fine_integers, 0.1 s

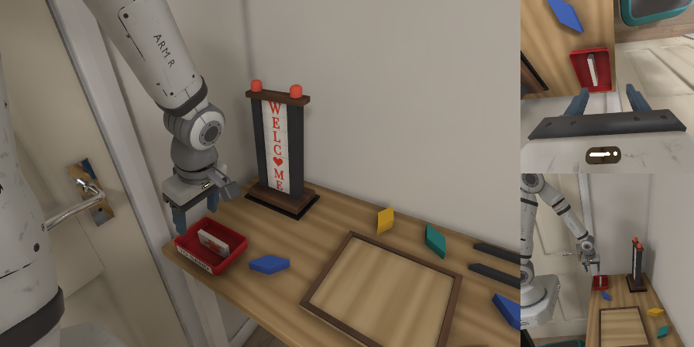R 398 190 153, 3 27 -96, -99 11 0, 70. Base. Camera 113 -180 526, 68 49 -54, 54 -84 -8
39829,18969,15313,-19523,21773,2713,6954,0,0,0

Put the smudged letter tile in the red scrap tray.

39735,18991,15435,-19544,21783,2738,6954,11,0,0
